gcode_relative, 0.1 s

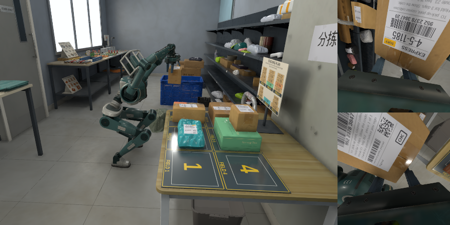R 392 -107 989, -3 -3 -100, 67 -75 0, 53. L 461 77 986, 37 3 -93, -93 1 -37, 44. Base. Camera 489 -2103 1307, -4 94 -34, 100 6 3

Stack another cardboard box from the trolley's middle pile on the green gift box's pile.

T1 G91 G1 X0.0 Y0.0 Z0.0 A0.0 B0.0 C0.0 S47.2
T2 G91 G1 X0.0 Y0.0 Z0.0 A0.0 B0.0 C0.0 S43.4
M100 (base) -13.2 -16.5 0.0
